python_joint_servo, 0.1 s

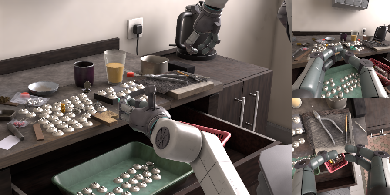R joints 64 140 -68 124 -87 55 -43, 306 -630 127, 19 -32 -93, -79 -61 5, 14, tips 0 -16 129, 12 15 130, -12 15 131. L joints 32 11 -66 111 -2 -19 112, 497 -233 106, 44 -90 -2, -90 -44 0, 0, tips 0 5 145, 12 -5 146, -12 -4 146. Torso joints 153. Camera 441 863 540, 2 -93 -36, -100 -3 2
right.servo_j([1.112, 2.438, -1.180, 2.160, -1.513, 0.953, -0.749])
right.gripper.move(0.014)
right.move_thumb(0.000, -0.016, 0.129)
right.move_index(0.012, 0.015, 0.130)
right.move_middle(-0.012, 0.015, 0.131)
left.servo_j([0.562, 0.188, -1.150, 1.932, -0.032, -0.340, 1.960])
left.gripper.move(0.000)
left.move_thumb(0.000, 0.005, 0.145)
left.move_index(0.012, -0.005, 0.146)
left.move_middle(-0.012, -0.004, 0.146)
torso.move(0.153)

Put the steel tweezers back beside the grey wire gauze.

right.servo_j([1.192, 2.473, -1.124, 2.278, -1.656, 1.000, -0.603])
right.move_thumb(0.000, -0.015, 0.129)
left.servo_j([0.563, 0.186, -1.150, 1.930, -0.032, -0.342, 1.960])
left.move_thumb(0.000, 0.003, 0.144)
left.move_index(0.012, -0.004, 0.145)
left.move_middle(-0.012, -0.003, 0.145)
